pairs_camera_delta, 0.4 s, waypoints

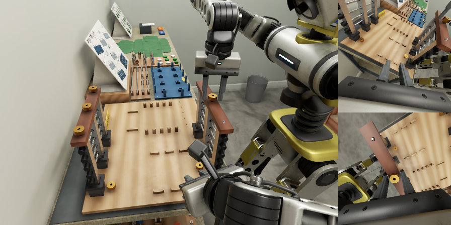R 124 -49 623, 1 82 57, -99 -7 10, 34. L 59 144 481, -22 9 97, 93 -29 24, 24. Base. Camera 1419, -1 -82 -57

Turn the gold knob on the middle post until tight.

R: position x=+0 y=+0 z=+0 rotation rx=-0.4 ry=-41.5 rz=-28.8 | L: position x=+0 y=+0 z=+0 rotation rx=-0.1 ry=+0.0 rz=+0.1
